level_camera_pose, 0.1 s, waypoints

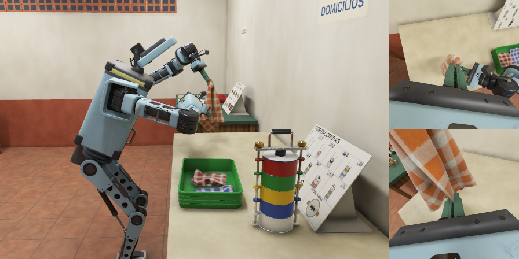R 83 377 1781, 56 53 63, 74 1 -67, 2. L 75 173 1835, 53 81 -24, -41 0 -91, 3. Base. Camera 580, 0 25 97, 100 0 0
R521594695556553563574501433002 L519543709553581476459500409003 B500500500

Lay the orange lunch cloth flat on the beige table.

R525592692552559562578496438006 L523544707550583475451503413005
